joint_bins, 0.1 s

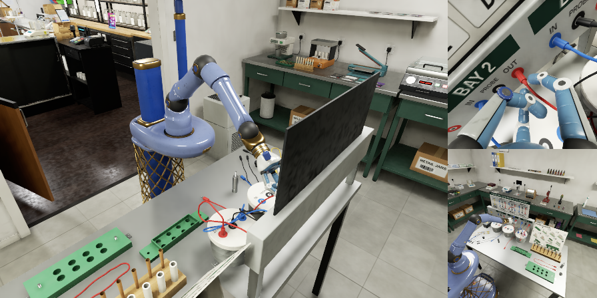R joints 11 43 -1 85 19 -9 136, 796 -165 213, 84 -23 -49, -54 -34 -77, 29, tips 0 28 100, 16 10 144, -15 13 143. Torso joints 581. Base. Camera 1103 -832 794, -56 65 -51, 75 67 2

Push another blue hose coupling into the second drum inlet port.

128 128 128 128 128 128 128 49 128 128 128 128 128 128 128 127 128 128 128 128 128
